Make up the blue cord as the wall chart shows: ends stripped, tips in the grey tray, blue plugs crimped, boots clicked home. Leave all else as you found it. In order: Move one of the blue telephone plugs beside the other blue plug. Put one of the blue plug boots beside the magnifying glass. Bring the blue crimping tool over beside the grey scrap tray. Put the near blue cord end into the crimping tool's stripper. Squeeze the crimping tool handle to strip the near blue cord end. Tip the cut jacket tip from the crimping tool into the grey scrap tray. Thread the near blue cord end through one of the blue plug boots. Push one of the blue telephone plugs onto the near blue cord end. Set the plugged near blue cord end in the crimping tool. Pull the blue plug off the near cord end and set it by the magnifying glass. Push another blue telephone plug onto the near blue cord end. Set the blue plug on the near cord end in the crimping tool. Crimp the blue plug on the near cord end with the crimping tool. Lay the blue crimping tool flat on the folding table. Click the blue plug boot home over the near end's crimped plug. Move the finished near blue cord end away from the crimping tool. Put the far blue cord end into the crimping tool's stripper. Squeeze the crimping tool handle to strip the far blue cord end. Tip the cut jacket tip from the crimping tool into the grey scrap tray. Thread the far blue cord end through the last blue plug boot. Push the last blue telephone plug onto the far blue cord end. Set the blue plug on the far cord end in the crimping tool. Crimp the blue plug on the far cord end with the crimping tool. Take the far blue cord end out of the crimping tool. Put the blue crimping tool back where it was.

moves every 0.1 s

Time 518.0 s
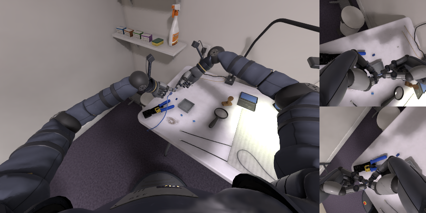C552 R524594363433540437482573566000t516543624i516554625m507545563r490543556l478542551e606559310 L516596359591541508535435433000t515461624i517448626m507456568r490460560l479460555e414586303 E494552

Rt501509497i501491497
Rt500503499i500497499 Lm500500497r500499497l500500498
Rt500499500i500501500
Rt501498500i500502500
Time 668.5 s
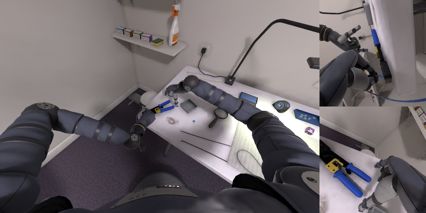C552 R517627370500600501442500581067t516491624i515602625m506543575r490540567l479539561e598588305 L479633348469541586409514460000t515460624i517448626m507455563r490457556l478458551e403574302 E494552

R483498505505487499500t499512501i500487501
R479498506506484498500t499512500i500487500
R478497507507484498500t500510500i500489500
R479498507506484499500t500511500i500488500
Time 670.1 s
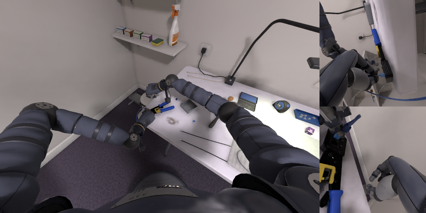C552 R485635382490593535400491496000t516537622i517553622m506544573r490540565l479539558e573589316 L478632348469541586409514460000t515460624i516448626m507455563r490457556l478458551e402573302 E494552

Rm500500501r500500501l500500501
hold
hold
hold
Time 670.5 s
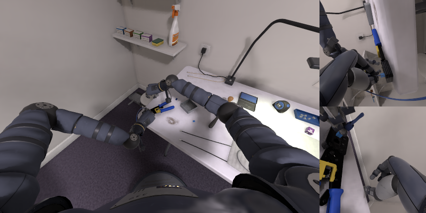C552 R485635382490593535401491495009t515529625i515563626m506544575r490540566l479539560e572589316 L478632348469541586409514460000t515460624i516448626m507455563r490457556l478458551e402573302 E494552

L500498500
L500497500
hold
hold
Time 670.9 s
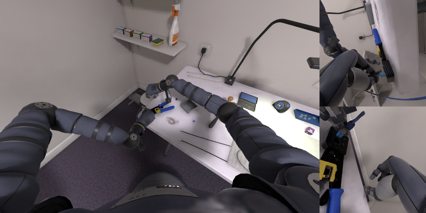C552 R485635382490593535401491495009t515529625i515563626m506544575r490540566l479539560e572589316 L478631348469541586409514460000t516460624i516448626m507455563r490457556l478458551e402573302 E494552

hold
R503495502496505501500t500499500i500502500 L500494499
R506489503492509502500e504491504 L500488499t504483493i504520491e499491502
R508486504491510502500 L500482500e498487503
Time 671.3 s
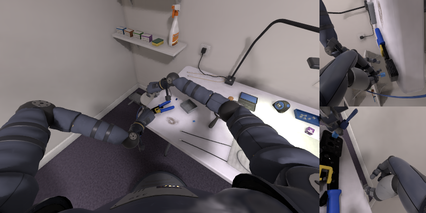C552 R487632383491595529401489504010t515529625i515565626m506544575r490540566l479539560e573587317 L478628347469541586409514460000t516460624i517449626m507455563r490457556l478458551e401571302 E494552

R509487503490511502500 L500479500499499500500e497487502
R508486502490511503500 L500481501496495496500e497491501
R508486502491510503500 L501486501493492492500e500495501
R509488501491510503500 L501488501492490490500
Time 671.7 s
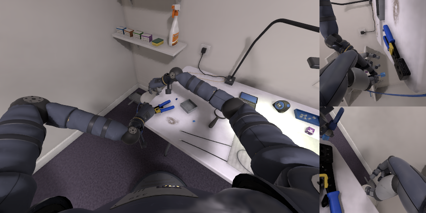C552 R491626383491598517403487521010t515528625i515565626m506544575r490540566l479539560e576584318 L478621348465550580414518451000t516460624i517449626m507455563r490457556l478458551e401567303 E494552

R510488501490511502500 L502488502492489490500
R510488500490511502500 L502488502491489490500
R510488500491511503500 L503488502491490490500
R510489499491511503500 L503488502492490491500
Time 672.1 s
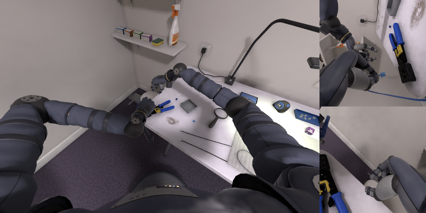C552 R495621383488599504409488539010t515528625i515565626m506544575r490540566l479539560e579582318 L479616348462565566427523436000t516460624i517449626m507455563r490457556l478458551e401566304 E494552

R510489498490510502500 L503488502492490490500
R510489498490510502500 L503489503491489490500e505496504
R510489498491511503500 L503489503491489490500
R511489497491511503500 L505489504491490490500
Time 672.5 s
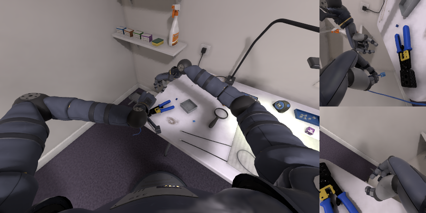C552 R499616382484598492417491555010t515528625i515565626m506544575r490540566l479539560e582580317 L481612349464578550442523422000t516460624i517449626m507455563r490457556l478458551e403565305 E494552

R511490496490510502500 L505490504491490490500
R511490496490510502500 L505490504492489491500
R510490496491510503500 L505490504492489491500
R511491495491511503500 L506491504491490490500
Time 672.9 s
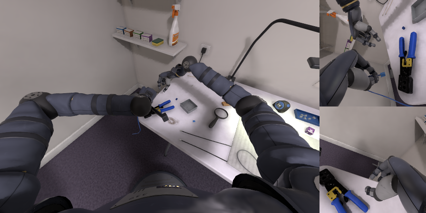C552 R504612379478596481427497568010t515528625i515565626m506544575r490540566l479539560e586579316 L483608350470589534458520411000t516460624i517449626m507455563r490457556l478458551e406566306 E494552

R512491494490511502500 L506492504491490490500
R511491494490510502500 L506492504492490490500
R511491494491510503500 L506492504492490490500e507500503
R511492494491510503500 L506493505491489490500e508498504
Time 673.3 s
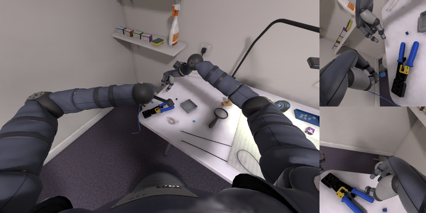C552 R509608376470591472439505579010t515528625i515565626m506544575r490540566l479539560e591578314 L486605351480596518475512404000t516460624i517449626m507455563r490457556l478458551e409566308 E494552

R511492493490510502500 L507494505491489490500
R511492493490511502500 L507494505491490490500
R511492493491511503500 L507495505492490490500
R510493491490510503500 L507495505492490490500
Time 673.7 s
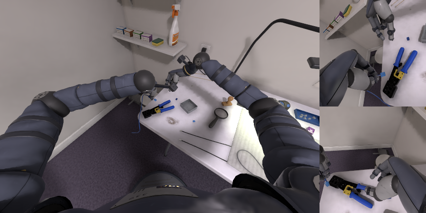C552 R513604373461585464452515587010t515528625i515565626m506544575r490540566l479539560e596577312 L490603353494600502492502400000t516460624i517449626m507455563r490457556l478458551e412567309 E494552

R510493491490510503500 L507495505491490491500t502483493i504520491
R511494491490511502500e513495493 L507496505491489491500
R510495490490510502500e513495493 L507497504492489490500
R509494490491510503500 L507497504492490490500
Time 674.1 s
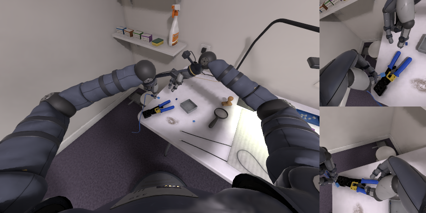C552 R517601369452578459465526590010t515528625i515565626m506544575r490540566l479539560e602576309 L494601354509599489507489401000t515460624i517449626m507455563r490457556l478458551e415569310 E494552

R509494489491510503500 L507497505491490490500
R508495488490510502500 L507497505491490490500
R506497487490511502500 L508498504492490490500
R502499486491511503500 L507498504492489490500
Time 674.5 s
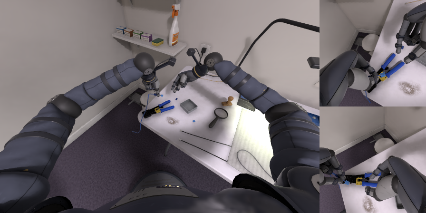C552 R520599363442570458479538590010t515528625i515565626m506544575r490540566l479539560e607575305 L498600356526594479519474405000t515460624i517449626m507455563r490457556l478458551e419571310 E494552

R498501487491510503500 L507498505491489490500
R493504490490510503500 L508499505491490490500
R490506494491510502500 L507500504492491491500
R493504498494506501500 L504500502495494494500
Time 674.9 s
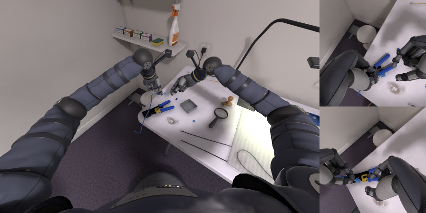C552 R516601359434562458491549587010t515528625i515565626m506544575r490540566l479539560e608576303 L501599358542586473528459413000t515460624i517449626m507455563r490457556l478458551e421574310 E494552

R497501499
hold
L500499500
hold
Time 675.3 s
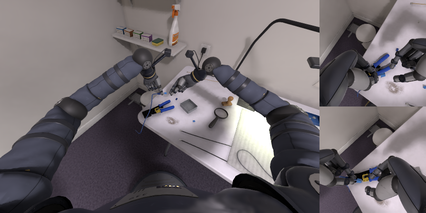C552 R516601359433561458491550586010t515528625i515565626m506544575r490540566l479539560e608577303 L501599358543586472528458414000t515460624i517449626m507455563r490457556l478458551e422575310 E494552

hold
hold
hold
hold
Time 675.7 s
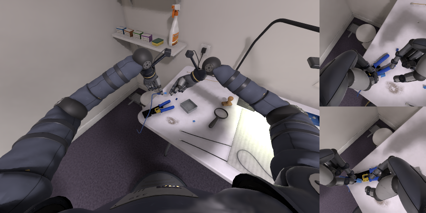C552 R516601359433561458491550586010t515528625i515565626m506544575r490540566l479539560e608577303 L501599358543586472528458414000t515460624i517449626m507455563r490457556l478458551e422575310 E494552

hold
hold
R500500500
hold
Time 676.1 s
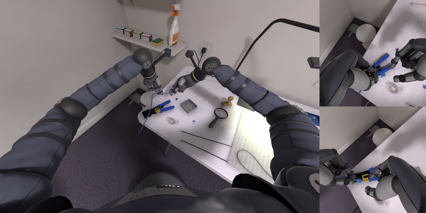C552 R516601359433561458491550586010t515528625i515565626m506544575r490540566l479539560e608577303 L501599358543586472528458414000t515460624i517449626m507455563r490457556l478458551e422575310 E494552

hold
hold
hold
hold
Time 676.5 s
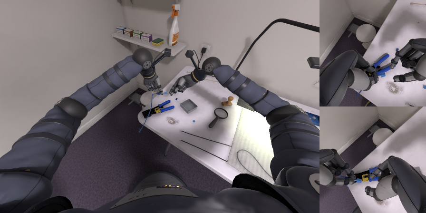C552 R516601359433561458491550586010t515528625i515565626m506544575r490540566l479539560e608577303 L501599358543586472528458414000t515460624i517449626m507455563r490457556l478458551e422575310 E494552

hold
hold
hold
hold
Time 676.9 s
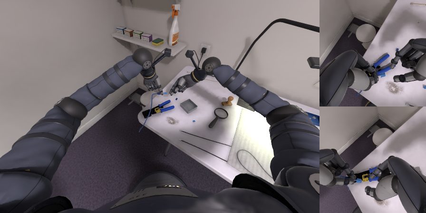C552 R516601359433561458491550586010t515528625i515565626m506544575r490540566l479539560e608577303 L501599358543586472528458414000t515460624i517449626m507455563r490457556l478458551e422575310 E494552

hold
hold
hold
hold
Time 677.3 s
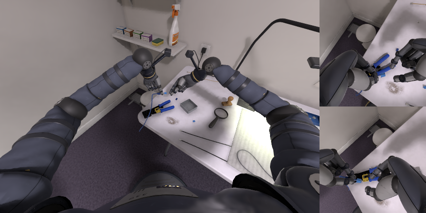C552 R516601359433561458491550586010t515528625i515565626m506544575r490540566l479539560e608577303 L501599358543586472528458414000t515460624i517449626m507455563r490457556l478458551e422575310 E494552

hold
hold
hold
hold
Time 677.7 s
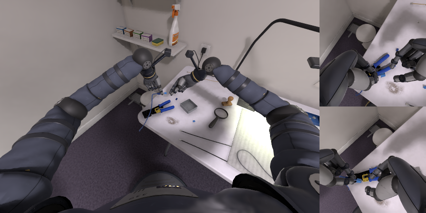C552 R516601359433561458491550586010t515528625i515565626m506544575r490540566l479539560e608577303 L501599358543586472528458414000t515460624i517449626m507455563r490457556l478458551e422575310 E494552

hold
hold
R495499500499499500500
R489498499498499500500
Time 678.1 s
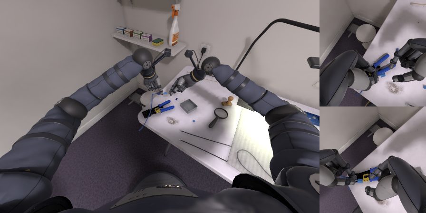C552 R515600359434561456490551586010t515528625i515565626m506544575r490540566l479539560e607577304 L501599358543586472528458414000t515460624i517449626m507455563r490457556l478458551e422575310 E494552

R487497499498499500500
R488497499498499499500
R489498499
R491499499
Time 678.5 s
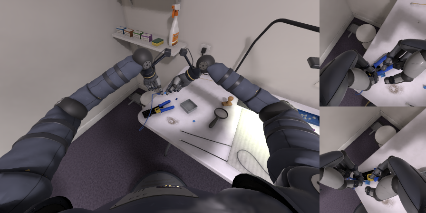C552 R510599359435560454490553584010t515528625i515565626m506544575r490540566l479539560e603577307 L501599358543586472528458414000t515460624i517449626m507455563r490457556l478458551e422575310 E494552

R495500499
hold
hold
hold
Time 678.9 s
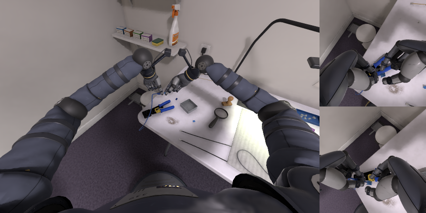C552 R509600359435560454490553584010t515528625i515565626m506544575r490540566l479539560e603577308 L501599358543586472528458414000t515460624i517449626m507455563r490457556l478458551e422575310 E494552

hold
hold
hold
hold
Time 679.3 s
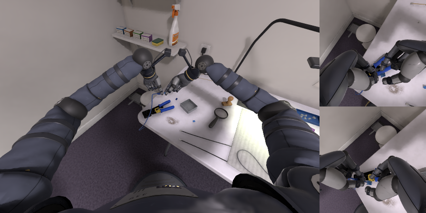C552 R509600359435560454490553584010t515528625i515565626m506544575r490540566l479539560e603577308 L501599358543586472528458414000t515460624i517449626m507455563r490457556l478458551e422575310 E494552

hold
hold
hold
hold
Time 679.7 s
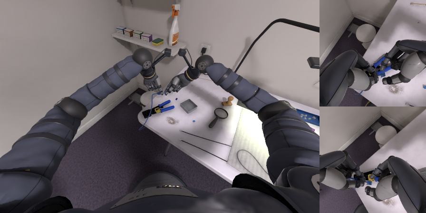C552 R509600359435560454490553584010t515528625i515565626m506544575r490540566l479539560e603577308 L501599358543586472528458414000t515460624i517449626m507455563r490457556l478458551e422575310 E494552

hold
hold
hold
hold
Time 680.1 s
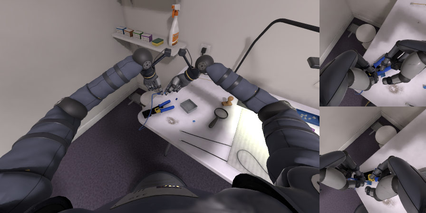C552 R509600359435560454490553584010t515528625i515565626m506544575r490540566l479539560e603577308 L501599358543586472528458414000t515460624i517449626m507455563r490457556l478458551e422575310 E494552

hold
hold
Lt502483493i504521490
hold
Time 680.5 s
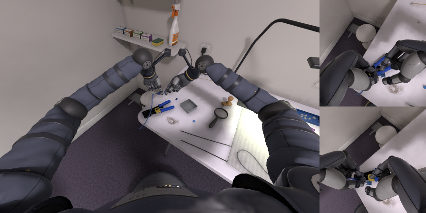C552 R509600359435560454490553584010t515528625i515565626m506544575r490540566l479539560e603577308 L501599358543586472528458414000t515460624i517449625m507455563r490457556l478458551e422575310 E494552

Rt500506500i501494500
hold
Rt500506500i501493500
Rt500501500i500494500
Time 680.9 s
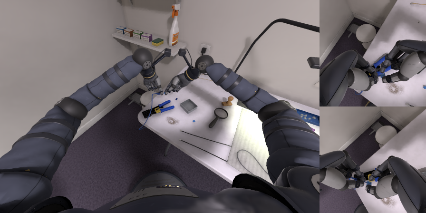C552 R509599359435560454490553584002t515533625i516558626m506544575r490540566l479539560e603577308 L501599358543586472528458414000t514460624i517449625m507455563r490457556l478458551e422575310 E494552

Ri500494500
Rt500502499i500494499
Rt500507498i501495498m500500499r500500499l500500499
Rt501509498i501496498m500500497r500500497l500500497
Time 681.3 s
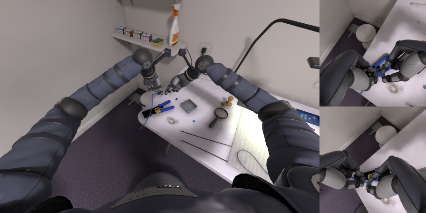C552 R509600359435560454490553584000t515534625i516553625m506544574r490540566l478539559e603577308 L501599358543586472528458414000t514460624i517449625m507455563r490457556l478458551e422575310 E494552

Ri501495498
Rm500500497r500500497l501500497 Lt504482493i503520491
Rm500500497r500500497
Rm500500497l501501498
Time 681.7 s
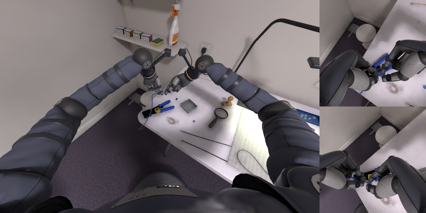C552 R509600359435560454490553584000t515535625i517553625m506544570r490540562l479539556e603577308 L501599358543586472528458414000t515460624i518449626m507455563r490457556l478458551e422575310 E494552

hold
Rm500500497r500501498l500501498
hold
hold
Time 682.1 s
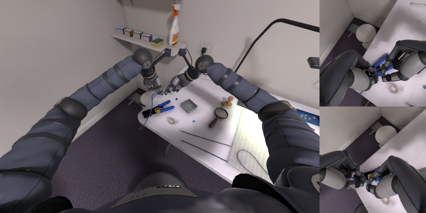C552 R509600359435560454490553584000t515535625i517553625m506544567r490541560l479541553e603577308 L501599358543586472528458414000t515460624i518449626m507455563r490457556l478458551e422575310 E494552

Rt501508498i501493498r500501499
Rt501514496i502487495
Rt502518494i503483493m500501498r500501498l500500499
Rl500501498
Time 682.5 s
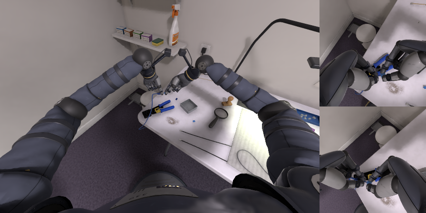C552 R509600359435560454490553584000t515536624i517553625m506545565r490542558l478541553e603577308 L501599358543586472528458414000t515460624i518449626m507455563r490457556l478458551e422575310 E494552

Rt502518494i503483493m500501498r500501498
Rm500500498 Lt505482493
Rr499501499
hold
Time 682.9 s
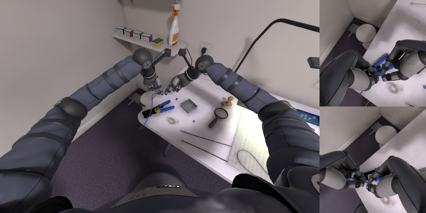C552 R509600359435560454490553584000t514536624i516553626m506545563r490543557l478542551e603577308 L501599358543586472528458414000t516460624i518449626m507455563r490457556l478458551e422575310 E494552

hold
hold
R501500500
hold
R502500500
